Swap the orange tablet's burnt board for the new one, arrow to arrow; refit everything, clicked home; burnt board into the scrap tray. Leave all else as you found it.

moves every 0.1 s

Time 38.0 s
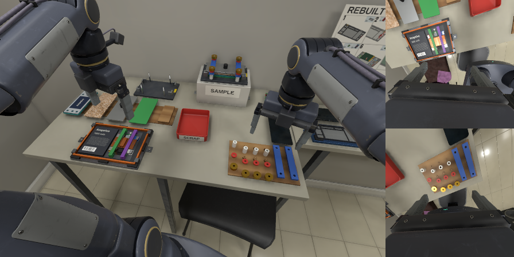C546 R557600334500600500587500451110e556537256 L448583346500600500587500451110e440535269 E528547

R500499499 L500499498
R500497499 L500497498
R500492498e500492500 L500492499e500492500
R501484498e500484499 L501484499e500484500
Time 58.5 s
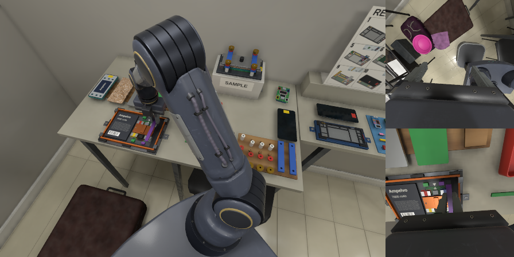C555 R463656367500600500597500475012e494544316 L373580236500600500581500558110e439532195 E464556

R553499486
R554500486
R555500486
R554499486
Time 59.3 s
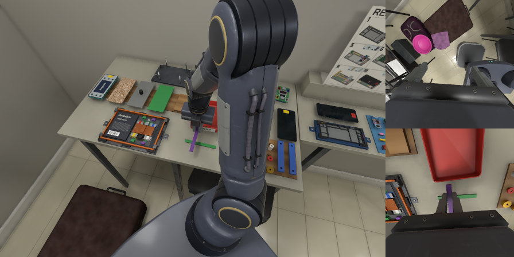C555 R506656355499600500597501475012e521534310 L373580236500600500581500558110e439532195 E464556

R553501486
R552505486
R543513488
R528524493
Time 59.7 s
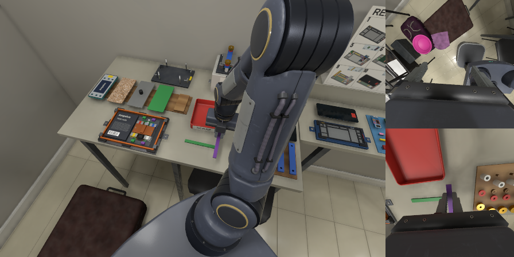C555 R527658349499600500597501475012e533533308 L373580236500600500581500558110e439532195 E464556

R512526497
R504521499
R500512499
R500507500
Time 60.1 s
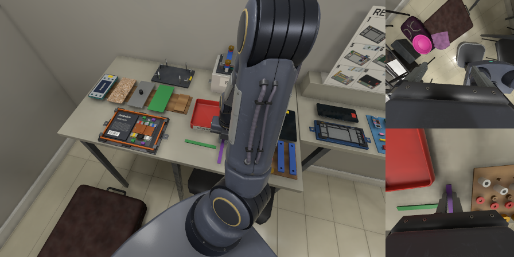C555 R532667348500600500597500475012e530537317 L373580236500600500581500558110e439532195 E464556

R500503499
R500501500
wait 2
R501500500500500500510
R501500500500500500508
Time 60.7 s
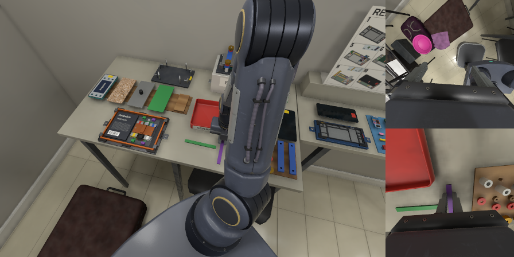C555 R532668348500600500597500475012e530537318 L373580236500600500581500558110e439532195 E464556

hold
hold
hold
R500497500
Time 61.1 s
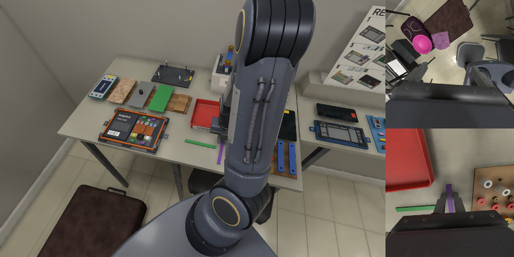C555 R532668348500600500597500475020e530537318 L373580236500600500581500558110e439532195 E464556

R500494500
R500492499
R500490499
R496481500
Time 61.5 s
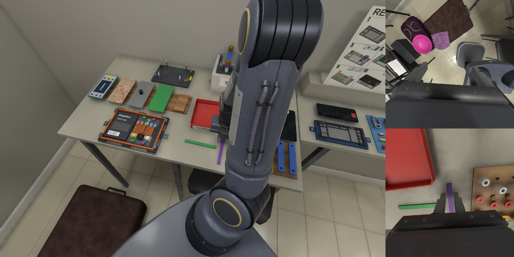C555 R532665348500600500597500475020e531536315 L373580236500600500581500558110e439532195 E464556

R489473501
R473477503
R458487506
R449495508
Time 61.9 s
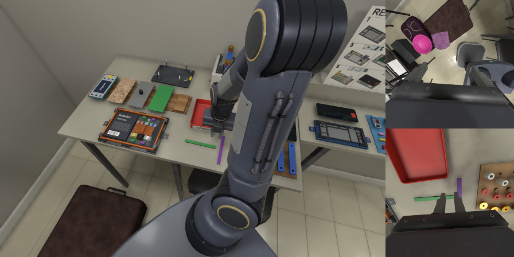C555 R522657350500600500597500475020e530533308 L373580236500600500581500558110e439532195 E464556

R447498508
R447500507
R446500507
R448500508
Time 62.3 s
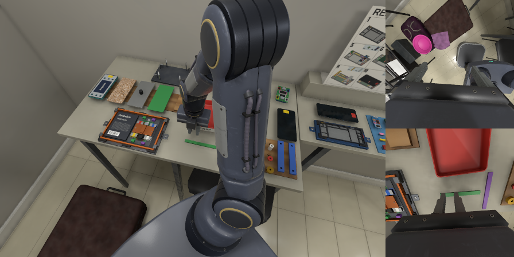C555 R500657353501600500597499475020e515535310 L373580236500600500581500558110e439532195 E464556

R449499508
R448499508
R449499507
R448500507
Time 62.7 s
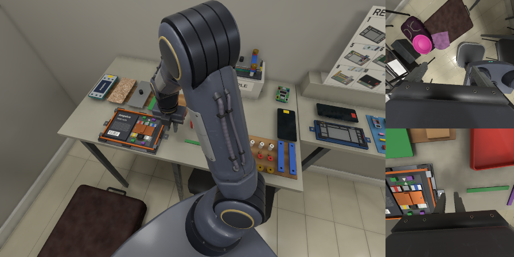C555 R478657357501600500597499475020e501539311 L373580236500600500581500558110e439532195 E464556

R449500507
R448500508
R452501507e469517500
R463505506
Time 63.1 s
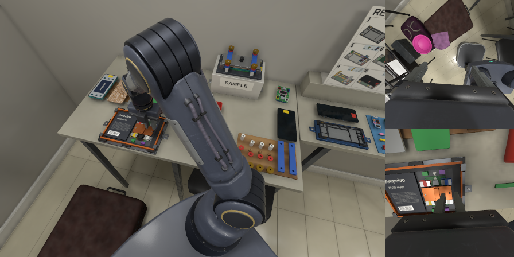C555 R457657360501600500597499475020e488545312 L373580236500600500581500558110e439532195 E464556

R477508503
R490506502
hold
hold
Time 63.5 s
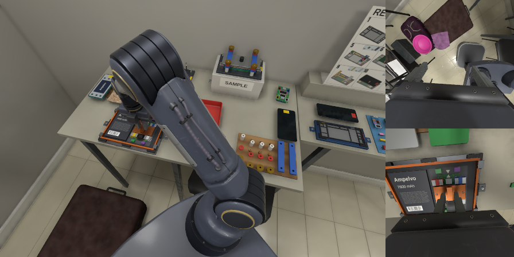C555 R451659361501600500597499475020e483549313 L373580236500600500581500558110e439532195 E464556

hold
hold
R501503499
R501506499
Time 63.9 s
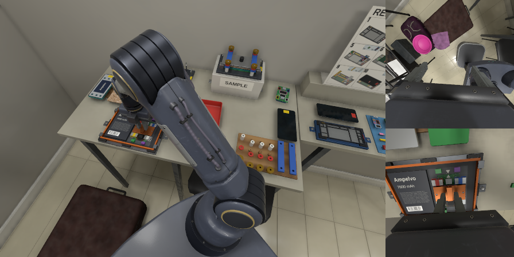C555 R451660362500600500597500475020e483549313 L373580236500600500581500558110e439532195 E464556

R502507499
R502505500
R501503500
R501502500
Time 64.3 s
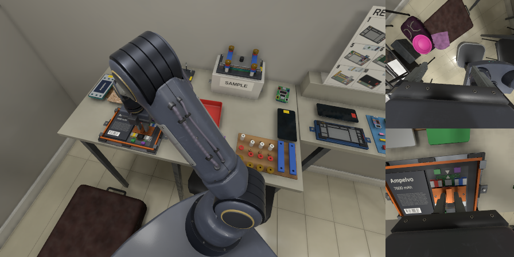C555 R451662361500600500597500475020e483550314 L373580236500600500581500558110e439532195 E464556

hold
hold
R501499499500500501480
hold
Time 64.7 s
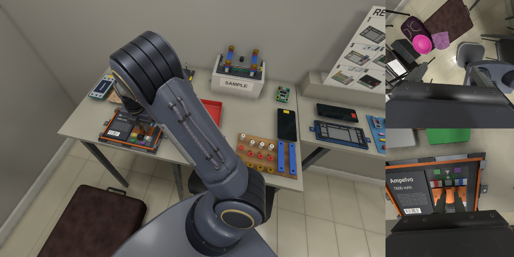C555 R451662361500600500597500475020e483550314 L373580236500600500581500558110e439532195 E464556

hold
hold
hold
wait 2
R501498500
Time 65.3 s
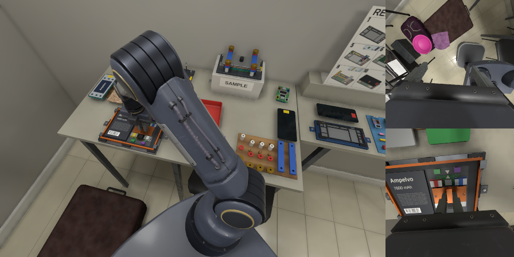C555 R451662361499600500597500475013e483550314 L373580236500600500581500558110e439532195 E464556

R501495500
R501492500
R502490499
R509488494
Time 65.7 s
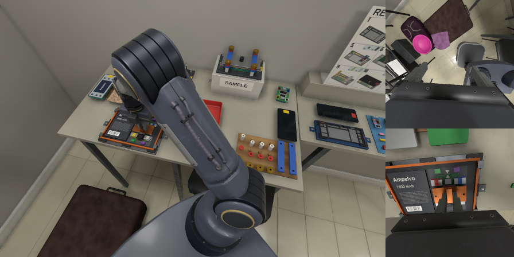C555 R451659361500600500597500475013e484549313 L373580236500600500581500558110e439532195 E464556

R519487488
R531491481
R539496477
R541499474
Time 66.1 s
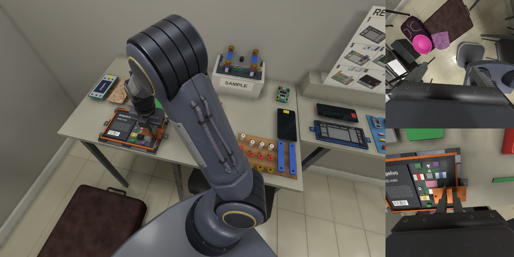C555 R464657353499600500597501475013e492542309 L373580236500600500581500558110e439532195 E464556

R542500474500501499500
R541502474
R539507476
R529515482
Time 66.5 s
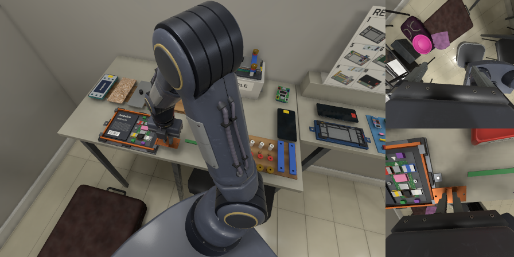C555 R479659343500600500597500474013e502536305 L373580236500600500581500558110e439532195 E464556

R515521491
R506520496
R502514498
R501508500
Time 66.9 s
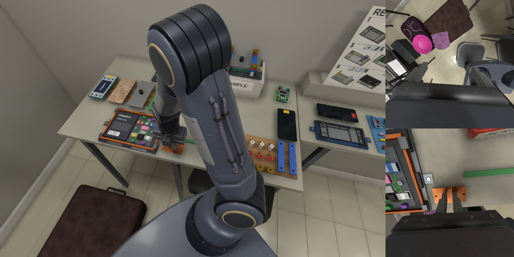C555 R482666341500600500597500474013e500538309 L373580236500600500581500558110e439532195 E464556

R501505500
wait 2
R501500499
hold
R501500499500500500510
R501500500500500500507
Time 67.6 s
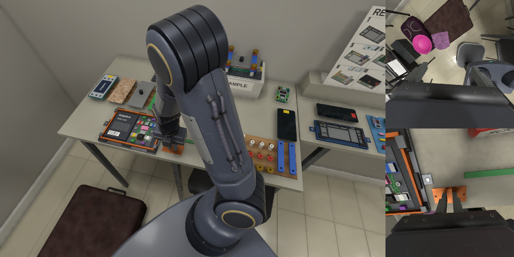C555 R482667341500600500597500474013e499539310 L373580236500600500581500558110e439532195 E464556

hold
hold
hold
R501497499
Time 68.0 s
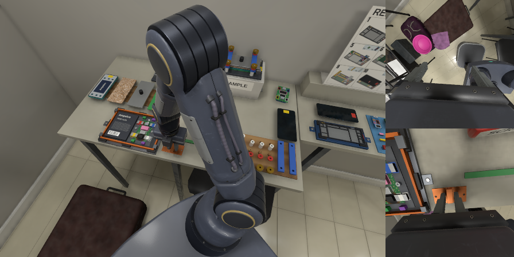C555 R482667342500600500597500474020e499539310 L373580236500600500581500558110e439532195 E464556

R501494499
R501491499
R500490500500500500518
R496482503
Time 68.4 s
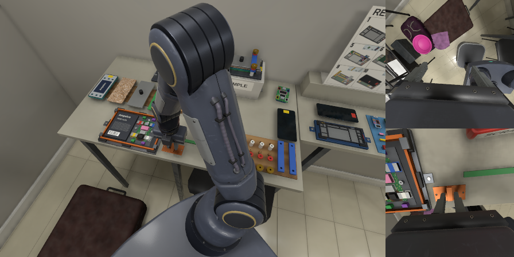C555 R482664341500600500597500474020e501538308 L373580236500600500581500558110e439532195 E464556

R489475508
R477479517
R465488526
R459497531
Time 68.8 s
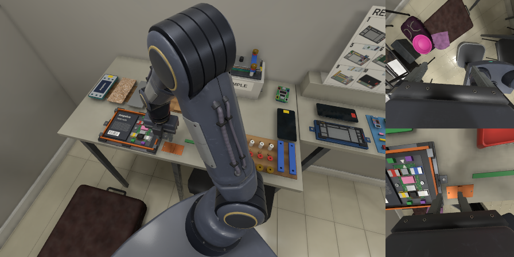C555 R473657348500600500596500474038e499538306 L373580236500600500581500558110e439532195 E464556

R458500531
R458502531e468522514
R461505528
R472511521
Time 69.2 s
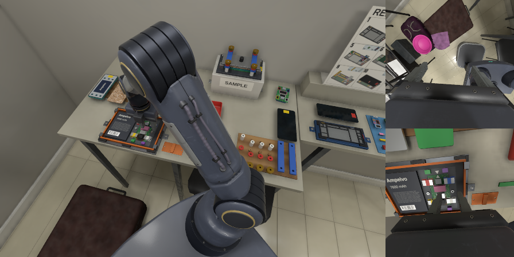C555 R455658361501600500597499474038e486546312 L373580236500600500581500558110e439532195 E464556

R486515511
R496511504
hold
hold
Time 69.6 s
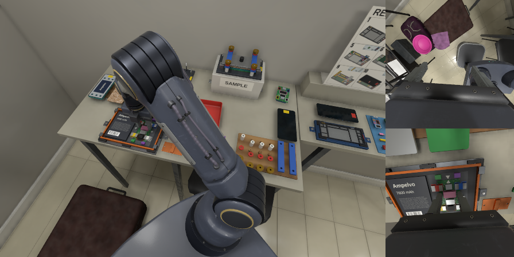C555 R452662364500600500597500474038e483551315 L373580236500600500581500558110e439532195 E464556

hold
R500503500
R500506500
R500507500
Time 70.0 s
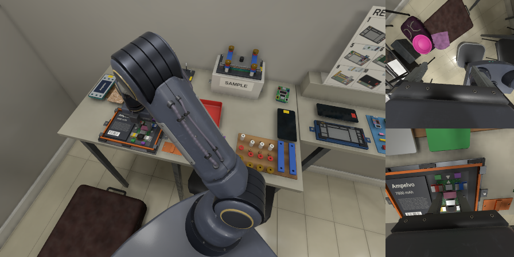C555 R451663364500600500597500474038e482551316 L373580236500600500581500558110e439532195 E464556

R501505500
R501503499
hold
R501500499
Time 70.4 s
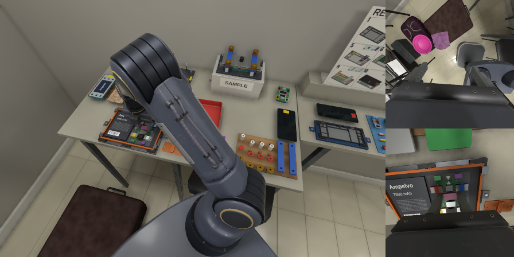C555 R451665364500600500597500474038e482552316 L373580236500600500581500558110e439532195 E464556

R501500500500500501462
hold
hold
hold
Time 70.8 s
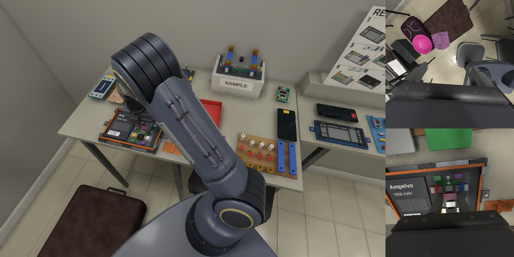C555 R451665364500600500597500474031e482552316 L373580236500600500581500558110e439532195 E464556

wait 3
R501497500
R501494500
R501491500
R501488500
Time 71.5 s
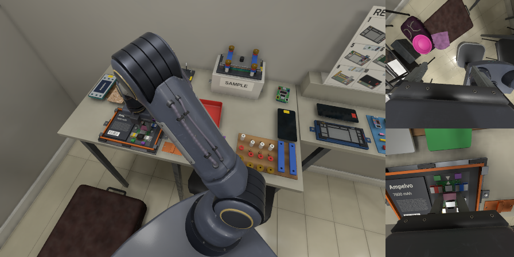C555 R452664364500600500597500474031e482551316 L373580236500600500581500558110e439532195 E464556

R501486499
R503490499
R513489498
R526487496
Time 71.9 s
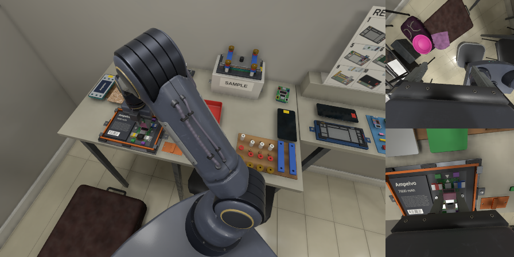C555 R453659364499600500597501474031e485548314 L373580236500600500581500558110e439532195 E464556

R542490493
R552495492
R556499492
R556500492500500499500
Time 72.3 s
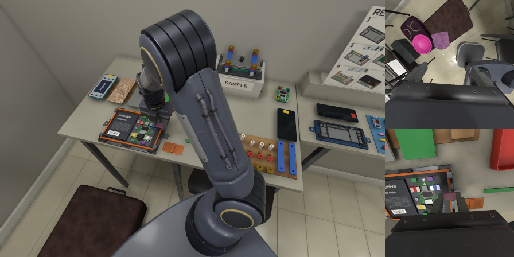C555 R469657361499600500597501474031e497541313 L373580236500600500581500558110e439532195 E464556

R556503491
R553507492
R538517494
R521525497
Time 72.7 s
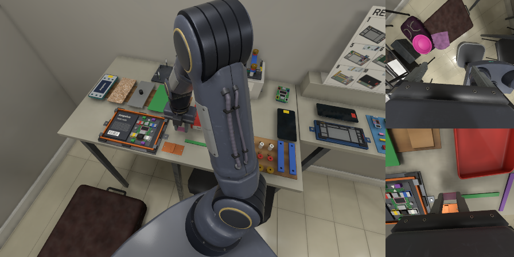C555 R491660358499600500597501474031e508538315 L373580236500600500581500558110e439532195 E464556

R509524498
R503516499
R501509499
R500506499
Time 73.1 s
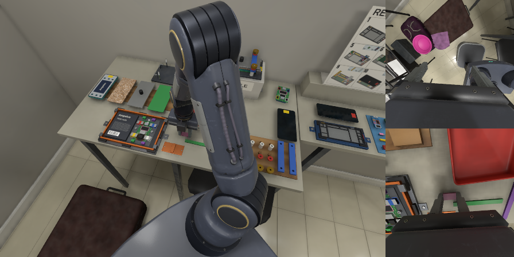C555 R494667357500600500597500474031e505541320 L373580236500600500581500558110e439532195 E464556

hold
hold
R500501500500500501510
R500501499500500501508
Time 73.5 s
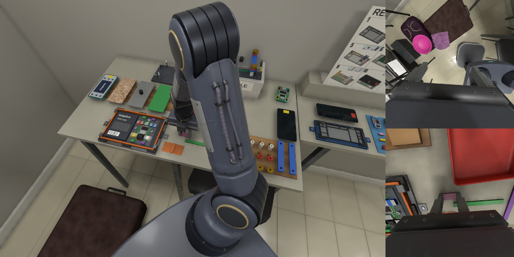C555 R494668357500600500597500474031e505542320 L373580236500600500581500558110e439532195 E464556

hold
hold
R501501499500500500500
hold
hold
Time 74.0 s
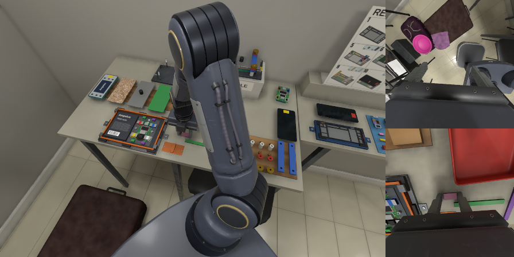C555 R493668357500600500597500474039e505542320 L373580236500600500581500558110e439532195 E464556

R502498499
R502495499
R501492500
R500489500500500500492
